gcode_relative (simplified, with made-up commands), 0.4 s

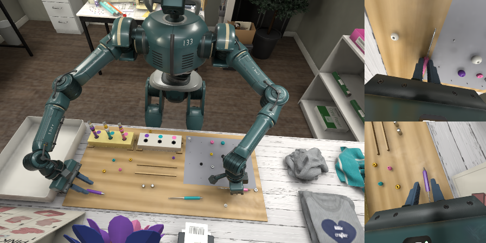R 598 -290 854, 6 56 -82, 99 -11 0, 28. L 546 301 827, 1 25 -97, -100 0 -1, 12. Base. Camera 886 74 1647, -64 -2 -77, -6 100 3

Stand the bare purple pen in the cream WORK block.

T2 G91 G1 X-29.4 Y-42.2 Z45.7 A-17.1 B-0.1 C0.0 S7.8
